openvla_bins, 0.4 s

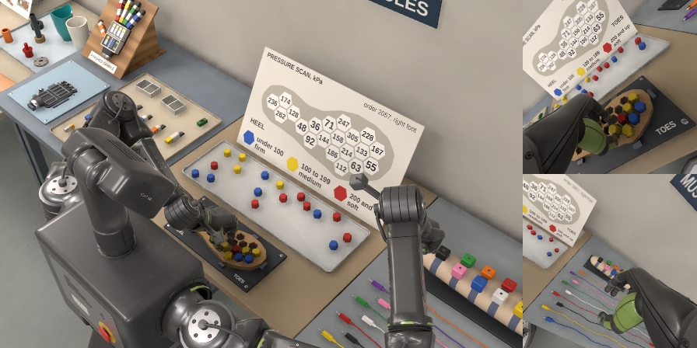R 271 154 1255, -11 77 63, 71 -38 59, 38, tips 15 21 124, 24 73 125, 6 73 125, -10 40 66, -21 39 59. L -93 178 1690, 3 70 71, -69 53 -49, 8, tips 15 -29 124, 16 -60 126, 7 -43 68, -10 -41 61, -21 -40 55. Base. Camera 1373, -4 -70 -71

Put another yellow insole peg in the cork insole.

128 128 128 128 128 128 100 128 128 128 128 128 128 128 128 128 128 128 128 128 128 128 130 130 133 127 129 128 0 128 128 128 128 128 128 128 128 128 128 128 128 128 128 128 128 128 128
